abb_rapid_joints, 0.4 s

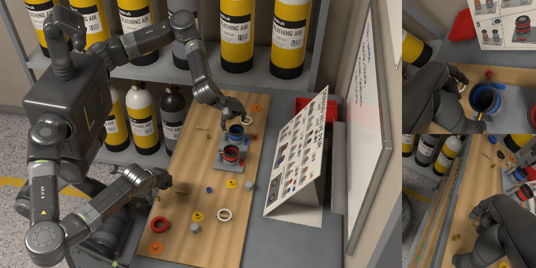R joints 72 66 -81 130 88 -53 -18, 327 -150 884, 0 0 -100, 21 98 0, 47, tips 15 4 124, 15 89 125, 6 44 74, -10 41 66, -22 39 59. L joints 108 31 -113 101 65 -88 116, 534 180 932, 0 1 -100, -72 -69 0, 48, tips 15 -4 124, 15 -89 125, 7 -44 74, -10 -41 66, -21 -40 59. Torso joints 269. Base. Camera 735 -979 2049, -19 68 -70, 97 23 -5
T_ROB_R: MoveAbsJ [72.3,66.4,-80.5,130.4,88.1,-52.5,-18.3], vmax, fine, tool0;
T_ROB_R: g_MoveTo 46.8;
T_ROB_R: Set_thumb [15.0,4.5,124.5];
T_ROB_R: Set_index [15.0,88.9,125.5];
T_ROB_R: Set_middle [6.3,43.6,74.2];
T_ROB_R: Set_ring [-9.7,40.6,65.7];
T_ROB_R: Set_little [-21.6,39.5,59.3];
T_ROB_L: MoveAbsJ [108.0,30.8,-112.9,100.8,65.2,-88.0,115.9], vmax, fine, tool0;
T_ROB_L: g_MoveTo 47.8;
T_ROB_L: Set_thumb [15.3,-3.7,124.4];
T_ROB_L: Set_index [14.5,-89.3,125.4];
T_ROB_L: Set_middle [6.6,-43.6,73.8];
T_ROB_L: Set_ring [-9.9,-40.6,65.6];
T_ROB_L: Set_little [-21.2,-39.8,59.2];
Set_torso [268.9];
Set_base [0.0,0.0,0.0];

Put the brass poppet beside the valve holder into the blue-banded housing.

T_ROB_R: MoveAbsJ [72.5,66.4,-80.4,130.5,88.3,-52.7,-18.2], vmax, fine, tool0;
T_ROB_R: g_MoveTo 46.7;
T_ROB_R: Set_thumb [14.9,4.6,124.5];
T_ROB_R: Set_index [15.0,89.1,125.5];
T_ROB_R: Set_middle [6.3,43.4,74.6];
T_ROB_R: Set_ring [-9.7,40.3,65.1];
T_ROB_R: Set_little [-21.4,39.3,58.6];
T_ROB_L: MoveAbsJ [111.3,39.7,-114.8,117.5,59.7,-82.1,108.6], vmax, fine, tool0;
T_ROB_L: g_MoveTo 47.5;
T_ROB_L: Set_thumb [15.3,-3.8,124.5];
T_ROB_L: Set_index [14.5,-89.5,125.4];
T_ROB_L: Set_middle [6.6,-43.6,73.9];
T_ROB_L: Set_ring [-10.0,-40.8,65.6];
T_ROB_L: Set_little [-21.2,-39.3,59.5];
Set_torso [267.7];
Set_base [-0.1,0.0,0.0];
